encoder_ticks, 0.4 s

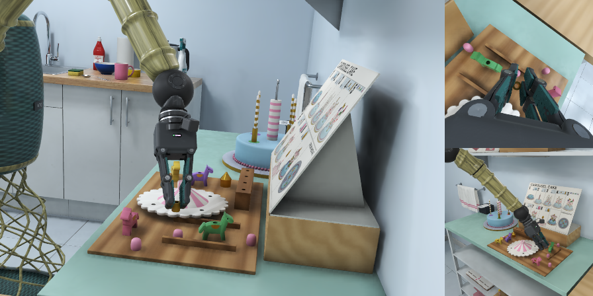R joints 141 5 -23 103 -47 -24 95, 741 -588 924, 16 -55 -82, -96 -29 0, 15. Torso joints 533. Base. Camera 852 -1409 1244, -4 97 -25, 100 6 8
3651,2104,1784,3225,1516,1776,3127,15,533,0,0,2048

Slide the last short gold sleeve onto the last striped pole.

3661,2099,1797,3235,1499,1780,3132,0,534,0,0,2048
